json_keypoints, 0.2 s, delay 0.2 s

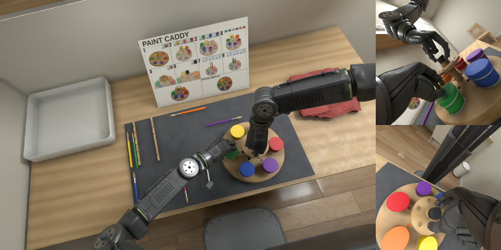R 407 -68 135, 25 -7 -97, -92 28 -26, 41, tips 12 13 104, 20 66 105, 5 66 106, -8 34 56, -18 33 50. L 416 17 84, 21 -53 -82, -31 76 -57, 3, tips 13 -32 103, 20 -48 105, 5 -48 105, -8 -34 55, -18 -33 50. Base. Camera 195 154 894, 40 0 -91, -22 -97 -9
{"right": {"points": [376.3, -59.2, 250.6, 434.6, -76.0, 142.7, 378.6, -59.1, 126.8], "thumb": [12.0, 12.5, 104.4], "index": [20.2, 65.6, 105.5], "middle": [5.0, 65.9, 105.7], "ring": [-8.1, 34.2, 55.6], "little": [-18.1, 33.1, 49.6]}, "left": {"points": [390.4, 81.2, 182.6, 412.5, 26.1, 77.6, 419.7, 8.4, 91.1], "thumb": [13.0, -32.4, 102.8], "index": [20.2, -48.4, 105.2], "middle": [5.1, -48.4, 105.5], "ring": [-7.9, -33.9, 55.1], "little": [-18.1, -33.0, 49.8]}, "base": [0.0, 0.0, 0.000]}

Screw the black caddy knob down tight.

{"right": {"points": [376.5, -59.6, 250.1, 422.8, -73.4, 138.9, 390.3, -63.2, 129.7], "thumb": [12.6, 26.0, 104.4], "index": [20.2, 52.9, 105.5], "middle": [5.0, 54.3, 105.7], "ring": [-8.1, 34.2, 55.7], "little": [-17.9, 33.2, 49.0]}, "left": {"points": [390.6, 80.7, 176.7, 408.7, 35.3, 64.5, 423.6, -1.1, 91.8], "thumb": [10.1, -8.3, 105.9], "index": [20.2, -48.5, 105.3], "middle": [5.1, -48.5, 105.5], "little": [-18.0, -33.0, 49.8]}, "base": [0.1, 0.1, 0.000]}
